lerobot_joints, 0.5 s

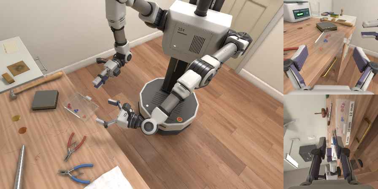R joints 131 13 136 0 85 82, 591 -320 81, 97 -15 -18, -17 3 -98, 22. L joints 96 -23 36 103 -66 58, 700 -220 69, 7 -100 -7, -100 -7 0, 96. Torso joints 482. Camera 1018 47 694, -60 -19 -78, -41 91 10
{"right_j1.pos": 131.3, "right_j2.pos": 12.7, "right_j3.pos": 135.9, "right_j4.pos": 0.4, "right_j5.pos": 85.4, "right_j6.pos": 81.7, "right_grip.pos": 23, "left_j1.pos": 96.1, "left_j2.pos": -22.8, "left_j3.pos": 36.2, "left_j4.pos": 102.8, "left_j5.pos": -66.4, "left_j6.pos": 57.8, "left_grip.pos": 100, "t1.pos": 481.8}

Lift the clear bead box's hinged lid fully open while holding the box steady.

{"right_j1.pos": 132.5, "right_j2.pos": 13.0, "right_j3.pos": 136.3, "right_j4.pos": 0.4, "right_j5.pos": 84.6, "right_j6.pos": 81.3, "right_grip.pos": 23, "left_j1.pos": 97.1, "left_j2.pos": -23.0, "left_j3.pos": 37.1, "left_j4.pos": 103.2, "left_j5.pos": -66.5, "left_j6.pos": 57.9, "left_grip.pos": 100, "t1.pos": 452.3}
